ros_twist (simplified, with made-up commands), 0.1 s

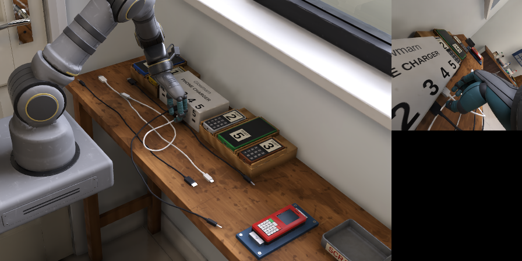R 434 35 840, 0 0 -100, 0 -100 0, 21, tips 13 22 105, 18 56 105, 3 56 105. Base. Camera -267 -941 1689, 50 63 -60, 81 -59 5

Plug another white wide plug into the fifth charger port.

twist: {linear: {x: -0.008, y: 0.000, z: 0.044}, angular: {x: 0.00, y: 0.00, z: 0.00}}
gripper: {position: 0.021}
thumb: {thumb_x: 0.000, thumb_y: 0.000, thumb_z: 0.000}
index: {index_x: 0.000, index_y: 0.000, index_z: 0.000}
middle: {middle_x: 0.000, middle_y: 0.000, middle_z: 0.000}
cmd_vel: {linear: {x: 0.000, y: 0.000}, angular: {z: 0.00}}
